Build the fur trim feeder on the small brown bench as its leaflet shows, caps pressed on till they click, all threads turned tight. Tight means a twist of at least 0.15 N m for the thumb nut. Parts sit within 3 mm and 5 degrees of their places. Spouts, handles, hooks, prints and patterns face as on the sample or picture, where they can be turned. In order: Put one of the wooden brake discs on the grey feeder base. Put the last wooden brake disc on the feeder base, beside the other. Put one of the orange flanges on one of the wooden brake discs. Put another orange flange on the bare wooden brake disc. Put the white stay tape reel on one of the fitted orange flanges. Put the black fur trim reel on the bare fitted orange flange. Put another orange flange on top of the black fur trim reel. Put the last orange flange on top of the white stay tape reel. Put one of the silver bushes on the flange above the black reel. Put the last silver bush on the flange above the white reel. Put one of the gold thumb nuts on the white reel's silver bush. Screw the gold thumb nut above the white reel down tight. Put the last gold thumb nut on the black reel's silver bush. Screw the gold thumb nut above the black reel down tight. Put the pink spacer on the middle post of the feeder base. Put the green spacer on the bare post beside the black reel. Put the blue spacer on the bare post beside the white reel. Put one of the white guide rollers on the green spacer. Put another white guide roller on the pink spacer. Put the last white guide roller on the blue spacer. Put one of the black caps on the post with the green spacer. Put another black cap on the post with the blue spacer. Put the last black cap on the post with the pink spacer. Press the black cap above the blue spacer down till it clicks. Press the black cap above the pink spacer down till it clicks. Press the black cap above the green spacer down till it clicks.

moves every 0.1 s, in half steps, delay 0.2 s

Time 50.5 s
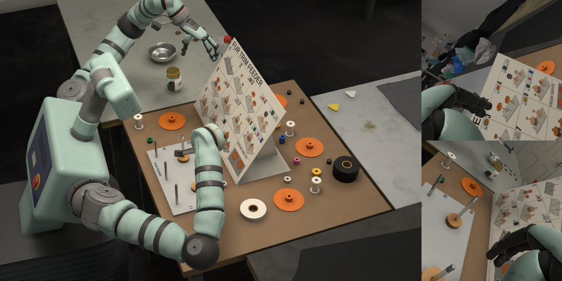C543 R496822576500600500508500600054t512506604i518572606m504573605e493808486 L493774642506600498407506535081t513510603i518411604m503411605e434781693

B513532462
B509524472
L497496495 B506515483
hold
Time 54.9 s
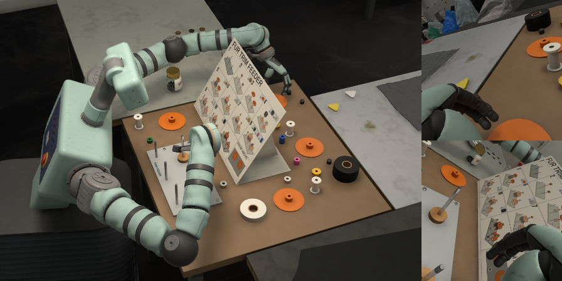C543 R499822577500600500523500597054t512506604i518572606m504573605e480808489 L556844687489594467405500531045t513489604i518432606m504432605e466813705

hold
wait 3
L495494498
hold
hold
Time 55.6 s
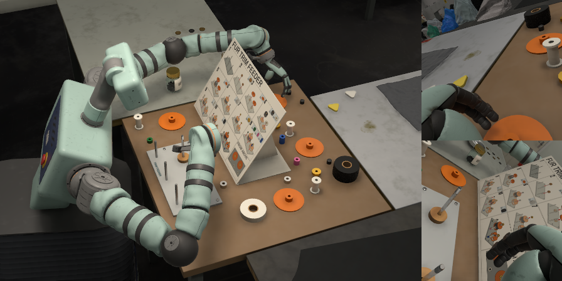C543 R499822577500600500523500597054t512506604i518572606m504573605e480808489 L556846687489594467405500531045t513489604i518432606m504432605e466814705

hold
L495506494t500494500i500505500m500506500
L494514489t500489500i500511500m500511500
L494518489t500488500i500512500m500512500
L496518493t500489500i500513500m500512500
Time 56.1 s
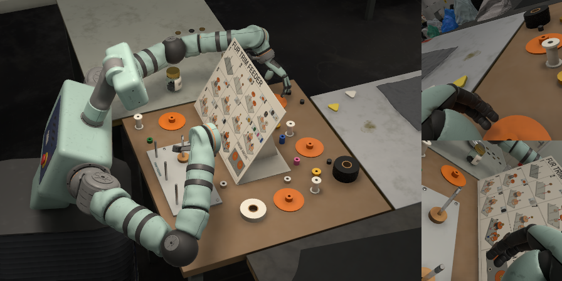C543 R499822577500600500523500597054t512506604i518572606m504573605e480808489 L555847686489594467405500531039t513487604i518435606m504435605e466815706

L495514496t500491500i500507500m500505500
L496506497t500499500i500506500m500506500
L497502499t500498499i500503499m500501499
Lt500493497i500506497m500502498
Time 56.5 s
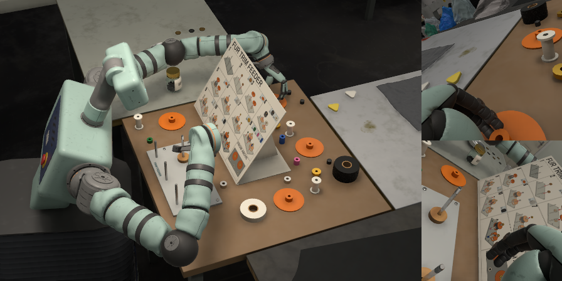C543 R499822577500600500523500597054t512506604i518572606m504573605e480808489 L555850685489594467405500531018t513477605i518446606m504446606e465817706

Lt501487496i500507497m500502498
hold
Li499507498m500503499
hold
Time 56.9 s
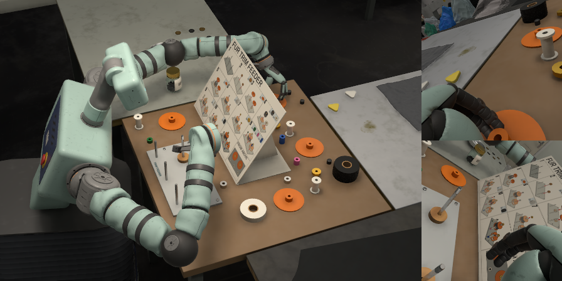C543 R499822577500600500523500597054t512506604i518572606m504573605e480808489 L555851685489594467405500531017t513477604i518448605m503447605e465817706

hold
hold
hold
hold
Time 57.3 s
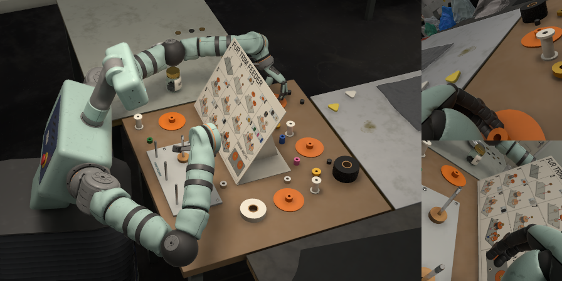C543 R499822577500600500523500597054t512506604i518572606m504573605e480808489 L555851685489594467405500531016t513476604i518448605m503447605e465817706

L496494500
L496488500
L496472497e507484492
L496452497
L496426497
L497408499
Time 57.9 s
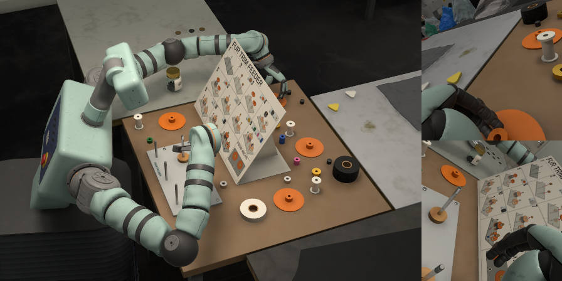C543 R499822577500600500523500597054t512506604i518572606m504573605e480808489 L555849685489594467405500531016t513476604i518448605m503447605e465815706

L497398499
L495394498500498500500
L493392499500496500500
L490392503500494500500
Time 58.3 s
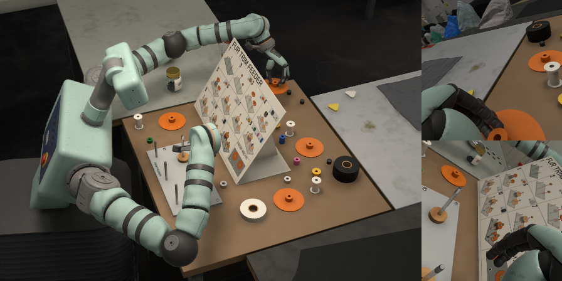C543 R499822577500600500523500597054t512506604i518572606m504573605e480807489 L555830685489594467405500531016t513476604i518448605m503447605e467806704

L488392502500492500500
L484394499500490500500
L475396491502492499500
L463402481
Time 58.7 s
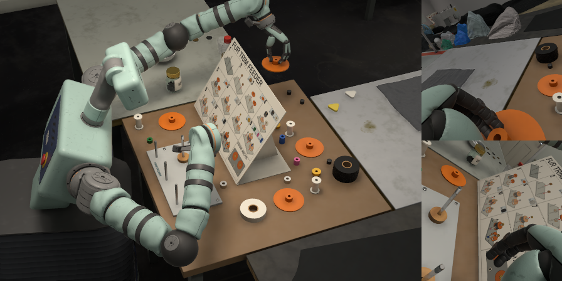C543 R499822577500600500523500597054t512506604i518572606m504573605e480807489 L554807686491594466404500527016t513476604i518448605m503447605e469794698

L448414469500504500500e479458502
L438426458500510500500e473470517
L430436448500512500500
L427448441498514501500
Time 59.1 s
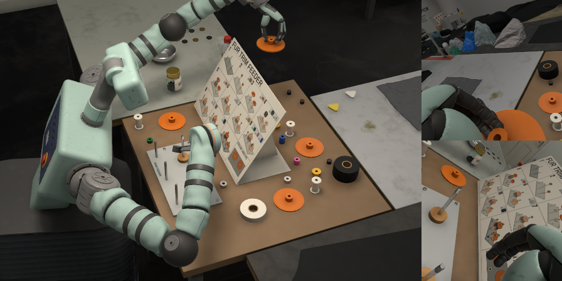C543 R499822577500600500523500597054t512506604i518572606m504573605e480807489 L547786682492594467403500524016t513476604i518448605m503447605e466783696

L428458436498512501500
L433468431500510500500
L445486434
L461502442498504501500
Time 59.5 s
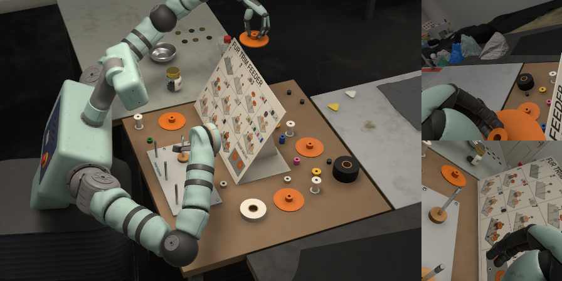C543 R499822577500600500523500597054t512506604i518572606m504573605e480808489 L532775670489594468405500533016t513476604i518448605m503447605e459779702

L478512462
L488516481
L494510492
hold
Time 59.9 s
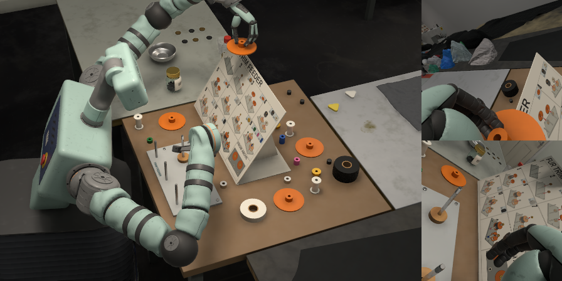C543 R499822577500600500523500597054t512506604i518572606m504573605e480808489 L524775658488594469406500535016t513476604i518448605m503447605e455780705

hold
hold
B500497503
B499491508
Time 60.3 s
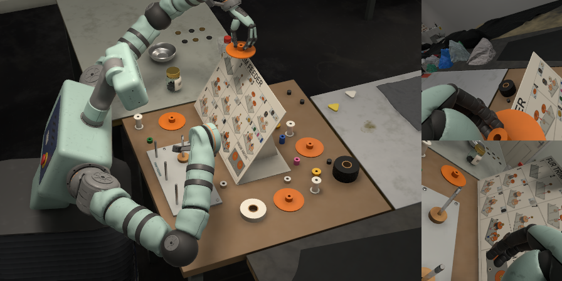C543 R499822577500600500523500597054t512506604i518572606m504573605e480808489 L523776657488594468407500536016t513476604i518448605m503447605e455780706

Lt500489497i500508498m500503500 B497484514
B496477520
B496470526
B496465532
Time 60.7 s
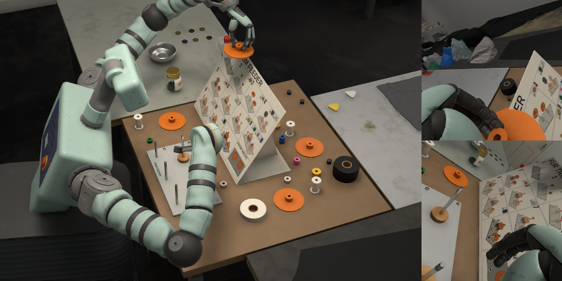C543 R499822576500600500520500598054t512506604i518572606m504573605e482808488 L521776657489594467406500533016t512476604i518448605m503447605e452781704

B495459537
B494454542
B494449546
B494445549
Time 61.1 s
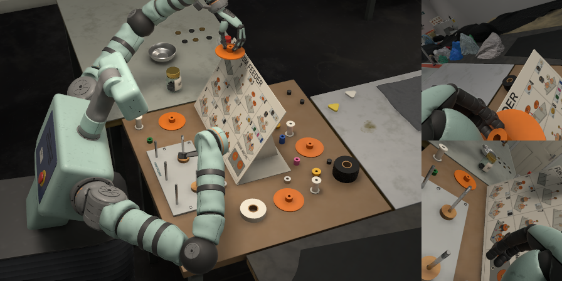C543 R500822572500600500508500600054t512506604i518572606m504573605e495808482 L513776655493594466402500521016t512476604i518448606m503447606e438781692

B494440553
B493437557
B493434559
B493431561
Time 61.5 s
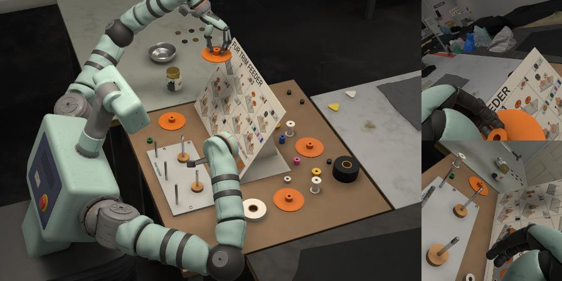C543 R503821567500600500494500600054t512506604i518572606m504573605e508808478 L503776651498594466400500507016t512476604i518448606m503447606e426781680

B493430563
L501498497t502489497i499508497m501504498 B493430564
B493429564
B493429564
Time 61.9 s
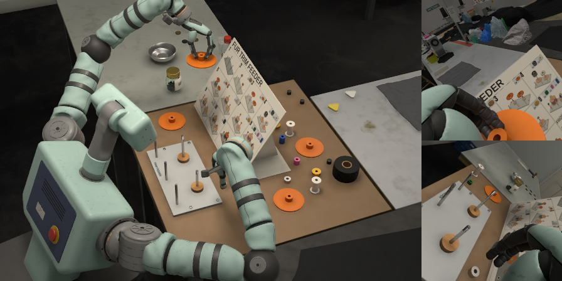C543 R507821561500600500475500597054t512506604i518572606m504573605e529808475 L492776643504594466401500488016t512476604i518448606m503447606e411781658

B493429563
B493431561
B493433560
B494436558
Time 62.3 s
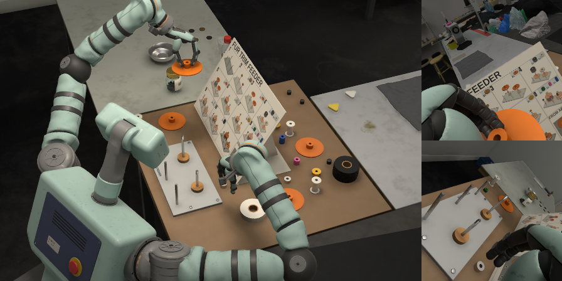C543 R513822555500600500457500590054t512506604i518572606m504573605e551808476 L482776633511594467405500469016t512476604i518448605m504447605e399781632

B494440555
B494443551
B494447547
Lt503488497 B494452543
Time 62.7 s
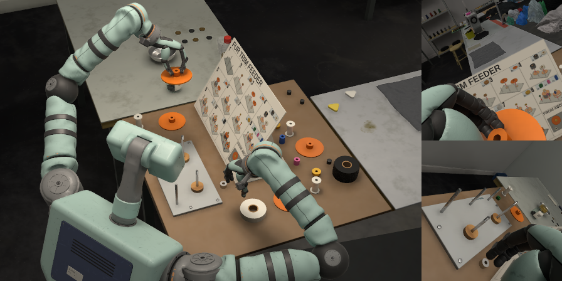C543 R519822552500600500442500581054t512506604i518572606m504573605e570808480 L474776624516594470412500453016t512476604i518448605m504447605e393781607

B495458537
B496464532
B496470528
B497476522
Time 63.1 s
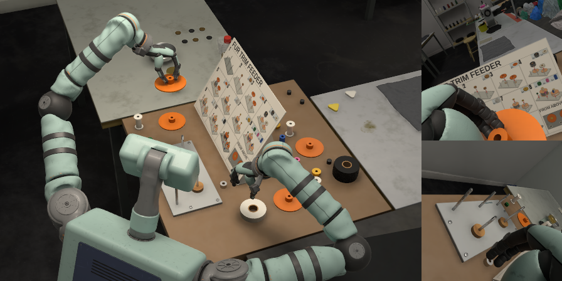C543 R523821550500600500432500573054t512506604i518572606m504573605e584808485 L471776615520594472418500442016t514476604i518448605m504447605e392781588

B498482516
B498489510
B499495505
hold
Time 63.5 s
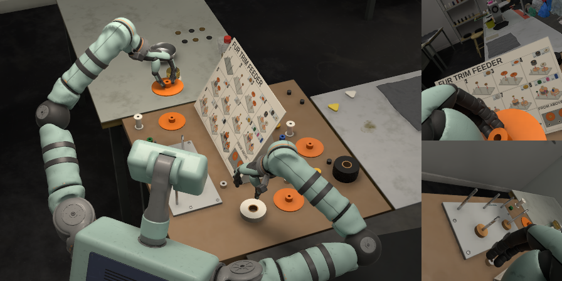C543 R526822550500600500428500569054t512506604i518572606m504573605e591808489 L469776611521594473422500437016t514476604i518448605m504447605e392781578

hold
hold
hold
hold
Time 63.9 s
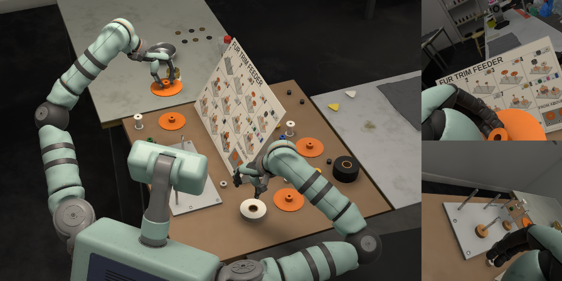C543 R525822550500600500427500569054t512506604i518572606m504573605e592808490 L468776611522594473422500437016t514476604i518448605m504447605e392781577

hold
hold
L504514498
L510536497500502500500
L517558498
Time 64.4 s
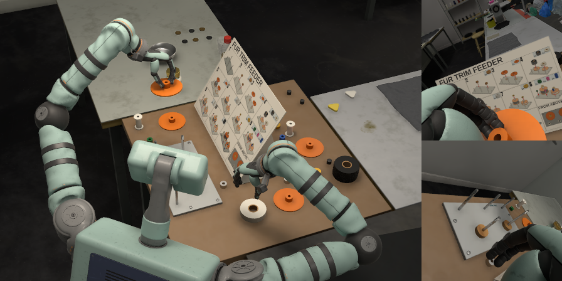C543 R525822550500600500427500569054t512506604i518572606m504573605e592808490 L468776611522594473422500437016t514476604i518448605m504447605e392781577

L521574498500504500500t500489497
L526582498500506500500
L526586498500506500500
L524588499500506500500
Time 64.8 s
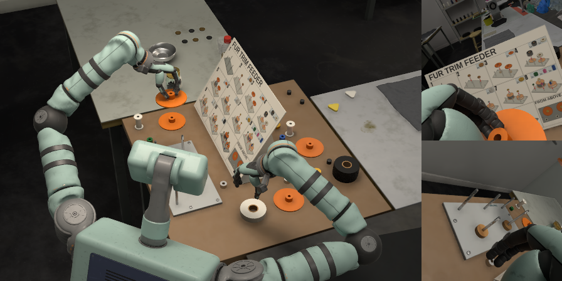C543 R525822550500600500427500569054t512506604i518572606m504573605e592808490 L472789611521594473421500439016t514476604i518448605m504447605e389787579

L521584498
L512572498500504500500
L505560497
L501544497
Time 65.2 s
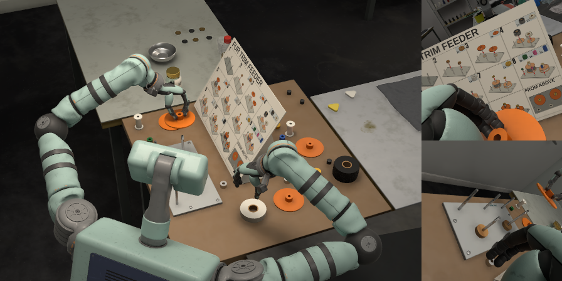C543 R525822550500600500427500569054t512506604i518572606m504573605e592808490 L478808611520594472419500442016t513476604i518448605m504447605e388796581

L499528498
L499512498
hold
hold
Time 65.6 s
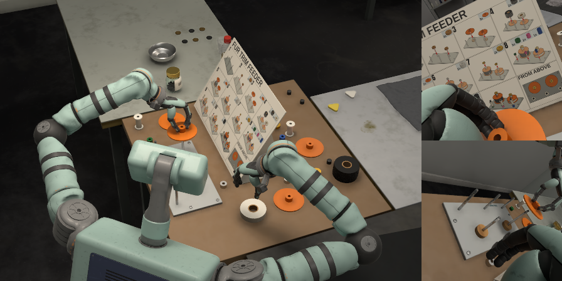C543 R525822550500600500427500569054t512506604i518572606m504573605e592808490 L478819611519594472418500443016t513476604i518448605m504447605e386801581

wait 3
L499496498
hold
hold
L500504500
L499512503
L498512501
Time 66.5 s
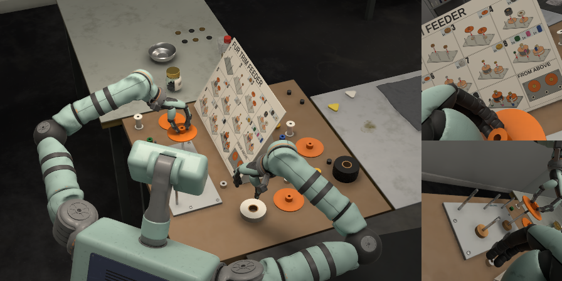C543 R525822550500600500427500569054t512506604i518572606m504573605e592808490 L478820611519594472418500443016t513476604i518448605m504447605e386801581

L499508498
L499506498
L499504498
L499504498
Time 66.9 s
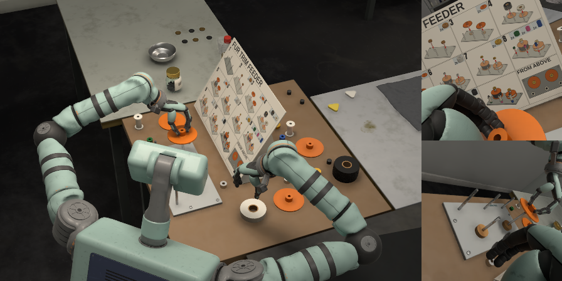C543 R525822550500600500427500569054t512506604i518572606m504573605e592808490 L478823612519594472418500443016t513476604i518448605m504447605e386803582

L499504498t502489497
L499502498
hold
hold
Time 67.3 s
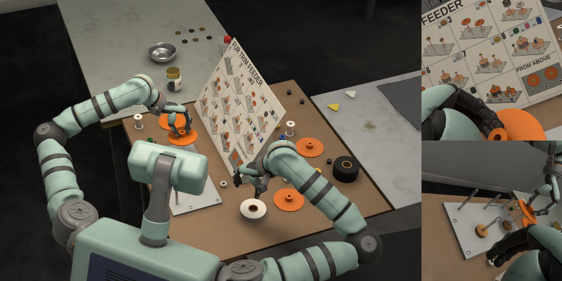C543 R525822550500600500427500569054t512506604i518572606m504573605e592808490 L478825612519594472418500443016t513476604i518448605m504447605e386803582

L501506497t501490497i499507498m500503499
L500516496t501492498i499506498m500502499
L498528496e498510501
L499538498
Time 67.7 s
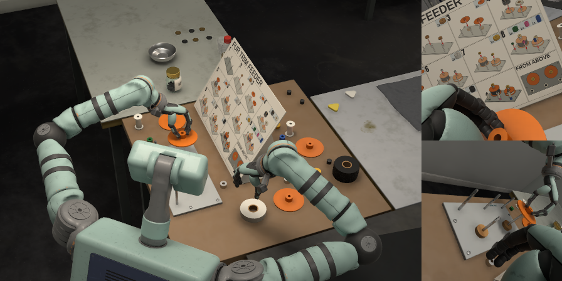C543 R525822550500600500427500569054t512506604i518572606m504573605e592808490 L478826612519594472418500443016t513476604i518448605m504447605e386804582

L499548498
L499552498
L499550498
L499542498
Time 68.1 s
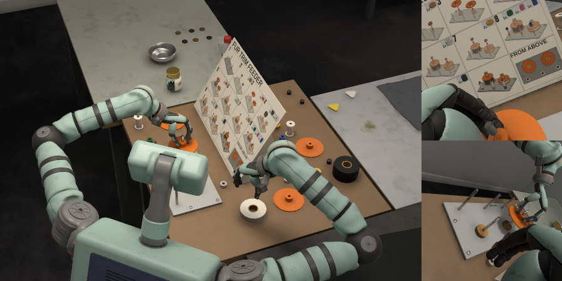C543 R525822550500600500427500569054t512506604i518572606m504573605e592808490 L478836612519594472418500443017t514476604i517448605m504447605e384807581

L499530498
L499520498
hold
L499500498
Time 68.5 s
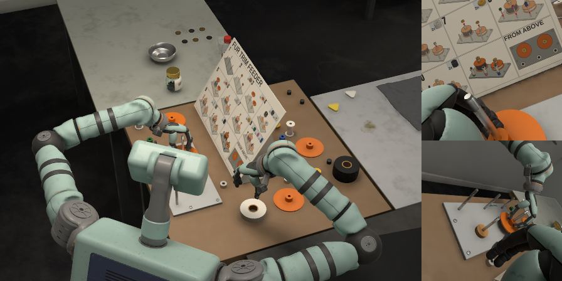C543 R525822550500600500427500569054t512506604i518572606m504573605e592808490 L478845612519594472418500443017t514476604i517448605m504447605e383811581

hold
hold
L499498498500498500500t500494499i500504499m500501500
Lt500498500i500501500
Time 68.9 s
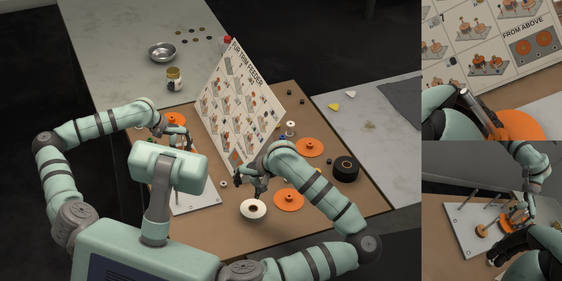C543 R525822550500600500427500569054t512506604i518572606m504573605e592808490 L478846612519594472418500443017t514476604i517448605m504447605e383812581

Lt500501500i500499500m500499500
L499498498500502500500t500501500i500499500
L499498498500500500500t500502500i500498500m500498500
L499494498t500502500i500498500m500497500
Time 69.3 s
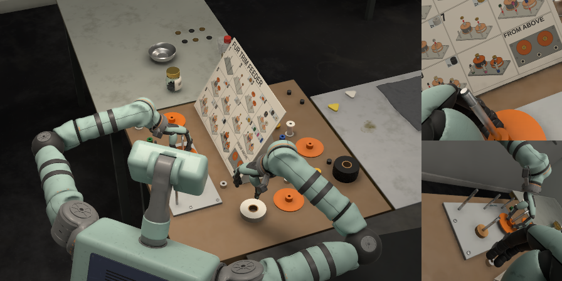C543 R525822550500600500427500569054t512506604i518572606m504573605e592808490 L478846612519594472418500442019t514478605i518446605m504446605e383812581

L499474498t500506500i500493500m500492501
L501452497t500511500i500488500m500487500
L501426497t499509500i500489500m500489500
L499404498503500501500
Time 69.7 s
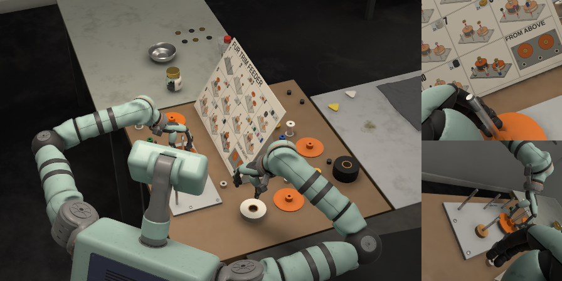C543 R525822550500600500427500569054t512506604i518572606m504573605e592808490 L478843612519594472418500442028t514482605i518442606m504441605e383811581

L498404501505500502500i500497500
L498416505506502503500
L495444521507502505500
L492474540507502505500
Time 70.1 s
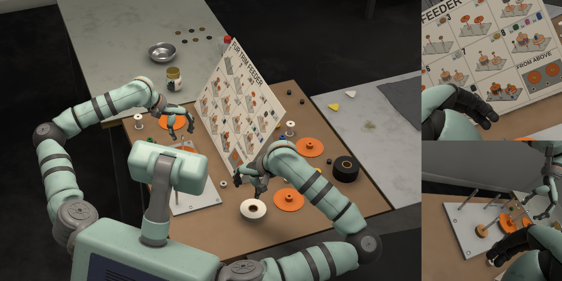C543 R525822550500600500427500569054t512506604i518572606m504573605e592808490 L478822613518595475418500443044t513489604i518432606m504432605e386802582

L487506561510504506500
L482526577514506509500
L478536588517506511500
L477538591520506512500
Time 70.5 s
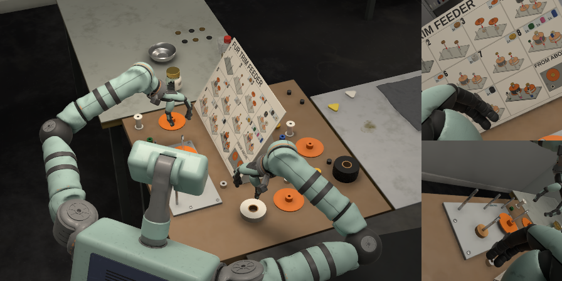C543 R525822550500600500427500569054t512506604i518572606m504573605e592808490 L475822626512597481416500445045t513489604i518432606m504432605e392802584

L477538591520506512500e547516512
L476540589519504510500e551514512
L478540584515504508500
L480540574512504505500
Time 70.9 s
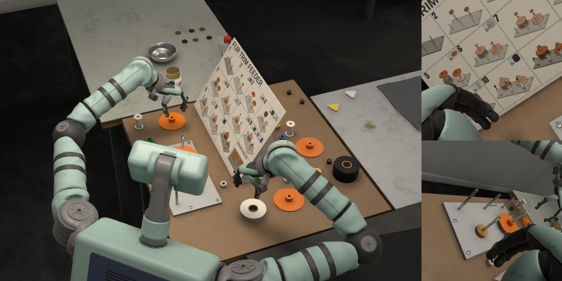C543 R525822550500600500427500569054t512506604i518572606m504573605e592808490 L471830644504600492414499449045t513489604i518432606m504432605e398805586

L487544549509502504500
L492546524508500503500
L495540507
L497530499
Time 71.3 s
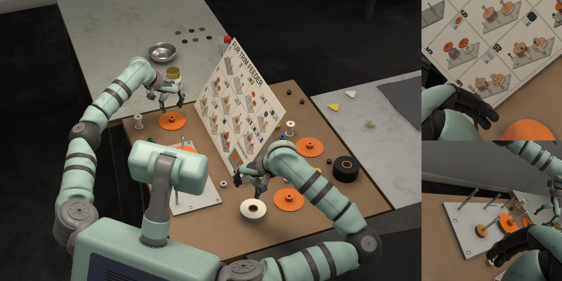C543 R525822550500600500427500569054t512506604i518572606m504573605e592808490 L467840658500600499413500451045t513489604i518432606m504432605e409809587

L500514496
L500502496
hold
hold
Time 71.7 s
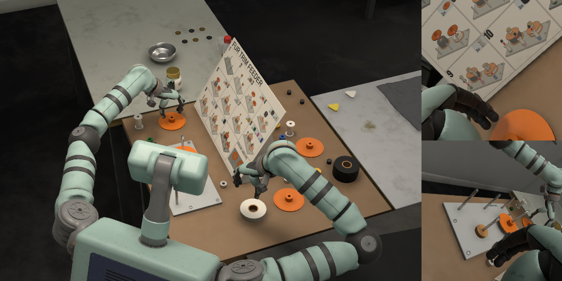C543 R525822550500600500427500569054t512506604i518572606m504573605e592808490 L467846659500600500413500451045t513489604i518432606m504432605e408812587

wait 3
L499498494
hold
L498496496
hold
L500498496t500496500i500503500m500502500
L500506496t500491500i500509500m500508500
